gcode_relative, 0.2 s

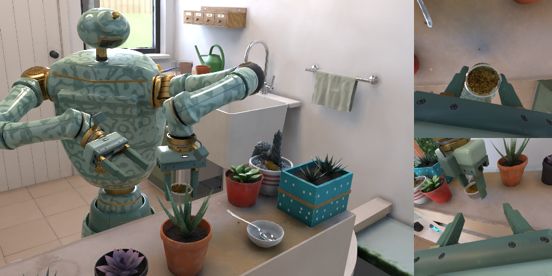R 489 228 83, 31 86 -41, 94 -34 -1, 74. L 511 354 45, 3 1 -100, 48 -88 1, 54. Camera 1299 503 476, -94 -11 -33, -13 99 4

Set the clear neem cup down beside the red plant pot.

T2 G91 G1 X-9.5 Y26.8 Z2.5 A-0.2 B-0.1 C-7.5 S52.0
